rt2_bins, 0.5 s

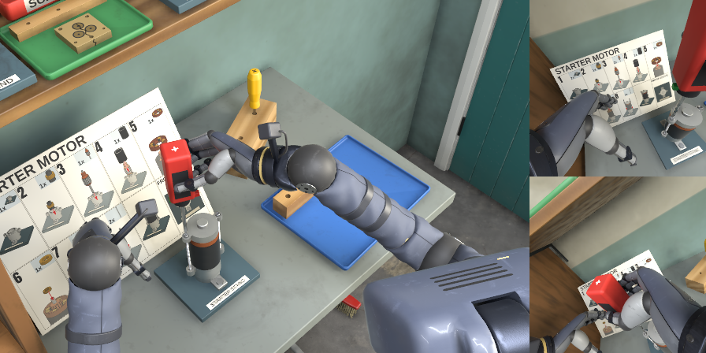R 607 66 333, 18 91 -38, 98 -19 2, 36, tips 15 19 125, 21 70 126, 4 70 125, -12 70 121, -27 66 109. L 595 182 208, 9 -38 -92, -97 -24 0, 96, tips 15 12 123, 21 -106 124, 4 -106 125, -13 -107 122, -28 -104 102. Base. Camera -82 304 1145, 57 -33 -75, -49 -87 1

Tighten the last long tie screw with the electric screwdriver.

0 128 128 128 128 128 128 198 128 128 128 128 128 128 128 128 128 128 128 128 128 128 128 128 128 128 128 128 128 0 128 128 128 128 128 128 128 128 128 128 128 128 128 128 128 128 128 128
